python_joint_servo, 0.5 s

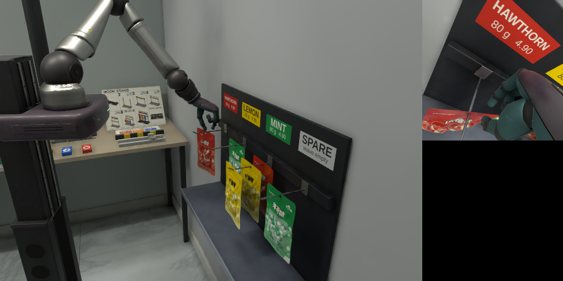R joints -64 53 -43 113 -40 -18 79, 516 222 1129, 5 2 -100, 99 16 5, 8, tips 15 30 124, 16 63 125, 6 44 74, -10 40 66, -22 39 59. Torso joints 977. Camera 438 -947 1522, 7 93 -36, 100 -8 0
arm.servo_j([-1.116, 0.932, -0.751, 1.968, -0.700, -0.307, 1.377])
arm.gripper.move(0.008)
arm.move_thumb(0.015, 0.030, 0.124)
arm.move_index(0.016, 0.063, 0.125)
arm.move_middle(0.006, 0.044, 0.074)
arm.move_ring(-0.010, 0.040, 0.066)
arm.move_little(-0.022, 0.039, 0.059)
torso.move(0.977)

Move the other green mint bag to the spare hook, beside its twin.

arm.servo_j([-1.312, 1.084, -0.973, 2.107, -0.393, -0.646, 1.200])
arm.move_ring(-0.010, 0.040, 0.065)
arm.move_little(-0.021, 0.039, 0.059)
